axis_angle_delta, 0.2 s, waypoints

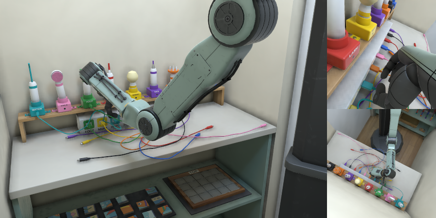R 664 -229 68, 24 -10 -97, -56 -83 -5, 4, tips 23 40 128, 24 74 130, 8 52 90, -13 48 80. Base. Camera -127 633 533, 51 -79 -35, -84 -54 -2

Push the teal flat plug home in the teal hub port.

position: 0.2 0.1 -0.9; rotation: 0.44 0.38 -0.81 1.2; gripper: 0.5; thumb: 0.0 0.0 0.0; index: 0.0 0.0 0.0; middle: 0.0 0.0 0.0; ring: 0.0 0.0 0.0
base: 0.0 0.0 0.0
